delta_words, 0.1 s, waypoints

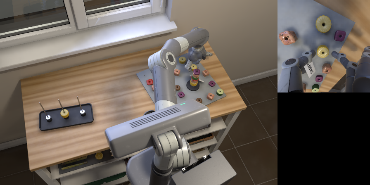R 343 1380 1094, 7 99 7, 71 -10 70, 51, tips 0 -38 176, 30 124 158, 0 36 178, -30 125 157. Base. Camera 2266, 0 84 54, 100 0 0

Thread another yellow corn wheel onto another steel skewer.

R left 1 down 11 tipaway 0 close 15t500507500i500501499m500494500r500500500 B500500500
